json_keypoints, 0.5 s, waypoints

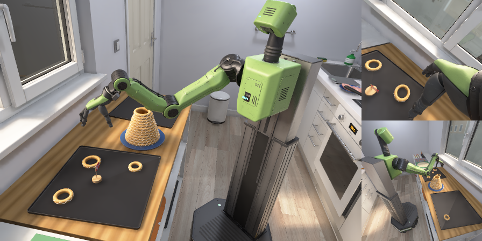R 656 -361 203, 2 2 -100, 80 -60 0, 96, tips 15 -10 124, 21 104 125, 4 104 125, -13 104 122. Base. Camera 957 546 758, -56 -67 -49, -79 61 7
{"arm": {"points": [653.8, -363.6, 322.9, 609.2, -325.9, 203.1, 702.1, -395.3, 202.8], "thumb": [15.2, -10.0, 123.7], "index": [20.7, 104.1, 124.8], "middle": [3.7, 104.0, 125.4], "ring": [-12.8, 104.1, 121.6]}, "base": [0.0, 0.0, 0.000]}

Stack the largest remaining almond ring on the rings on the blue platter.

{"arm": {"points": [671.6, -365.7, 256.8, 633.6, -333.2, 136.9, 713.1, -392.9, 136.7], "thumb": [15.2, 0.5, 126.0], "index": [20.7, 97.9, 126.0], "middle": [3.7, 99.6, 125.4], "ring": [-12.8, 100.1, 121.6]}}
